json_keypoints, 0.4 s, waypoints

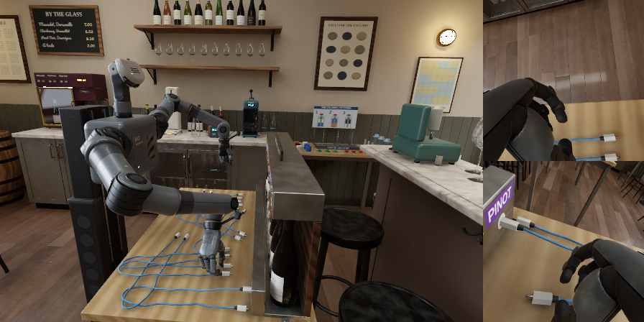R 479 -263 27, 24 3 -97, -28 -95 -10, 11, tips 17 27 108, 26 66 109, 6 44 75, -13 41 67. L 428 470 182, 36 -48 -80, 41 -69 60, 11, tips 17 -27 107, 26 -65 109, 6 -44 75, -13 -40 67. Base. Camera 600 -997 636, -7 96 -28, 100 8 2
{"right": {"points": [450.5, -267.4, 143.8, 483.8, -248.5, 29.0, 475.1, -278.4, 25.8], "thumb": [17.2, 27.0, 108.0], "index": [25.7, 65.7, 108.8], "middle": [5.6, 44.1, 75.1], "ring": [-13.1, 40.5, 67.0]}, "left": {"points": [385.3, 527.6, 278.3, 434.4, 459.1, 191.5, 421.6, 480.6, 172.9], "thumb": [17.5, -26.9, 107.5], "index": [25.6, -65.1, 109.3], "middle": [5.6, -44.0, 75.3], "ring": [-13.1, -40.1, 66.9]}, "base": [0.0, 0.0, 0.000]}

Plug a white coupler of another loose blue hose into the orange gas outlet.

{"right": {"points": [450.7, -265.9, 128.6, 484.4, -248.0, 13.8, 475.9, -278.1, 10.9], "thumb": [17.4, 26.1, 107.9], "index": [25.8, 65.7, 108.9], "middle": [5.6, 44.2, 75.2], "ring": [-13.2, 40.5, 67.1]}, "left": {"points": [384.9, 526.7, 278.9, 434.0, 458.2, 192.1, 421.2, 479.8, 173.4], "thumb": [17.4, -26.8, 107.5], "index": [25.6, -65.4, 109.6], "middle": [5.6, -43.4, 74.6], "ring": [-13.1, -40.1, 66.6]}}
